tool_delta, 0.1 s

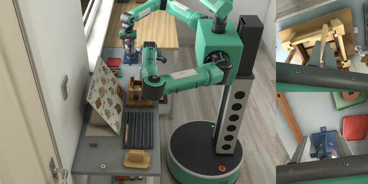R -76 1039 1788, 0 100 0, -100 0 4, 50. L 55 1062 1461, 0 100 0, -50 0 -87, 7. Base. Camera 1219, -1 63 78, 100 1 0

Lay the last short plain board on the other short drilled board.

R500500500 L452463496501499467493 B500500500
